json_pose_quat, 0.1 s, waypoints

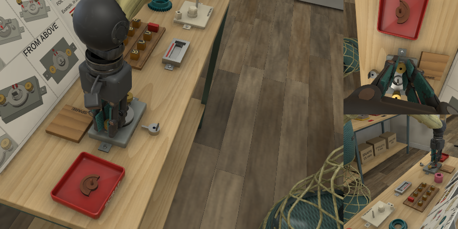R 825 -168 55, 0 0 -100, 76 -65 0, 21. Camera 851 293 567, -22 -65 -73, -97 24 8
{"arm": {"position": [0.825, -0.168, 0.055], "rotation": [0.001, -0.908, -0.419, 0.000], "gripper": 0.021}}

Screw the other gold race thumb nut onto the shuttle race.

{"arm": {"position": [0.824, -0.167, 0.054], "rotation": [-0.003, -1.000, 0.015, 0.004], "gripper": 0.000}}
